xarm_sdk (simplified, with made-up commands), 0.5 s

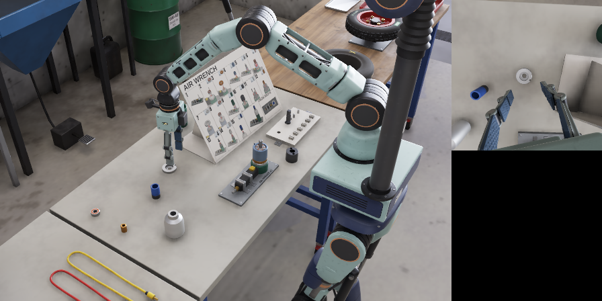R 601 148 901, -1 0 -100, 30 -95 0, 71. Base. Camera -330 1188 2029, 44 -64 -63, -83 -56 -1
arm.set_servo_cartesian([600.8, 148.3, 900.8, 179.9, 0.5, 17.4])
arm.set_gripper_position(437)
base.move(0.0, 0.0, 0.0)

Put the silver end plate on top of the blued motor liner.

arm.set_servo_cartesian([624.8, 156.3, 873.0, 180.1, 0.2, 17.0])
